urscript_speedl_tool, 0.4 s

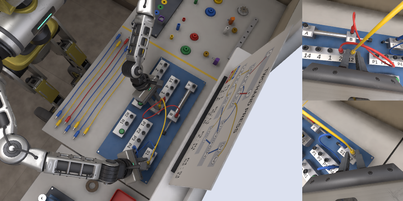R 65 1089 120, 61 77 21, 32 0 -95, 19. L 115 1087 359, 52 77 -37, -59 1 -81, 19. Base. Camera 1163, 8 94 33, 100 -8 0

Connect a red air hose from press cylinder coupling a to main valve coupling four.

speedl(in_tool([-0.021, -0.005, -0.056, 0.00, -0.02, -0.01]), a=5) # right
rq_move(212) # right
speedl(in_tool([-0.021, 0.000, -0.053, -0.01, -0.02, 0.01]), a=5) # left
rq_move(212) # left
set_base([0.000, 0.000, 0.000])
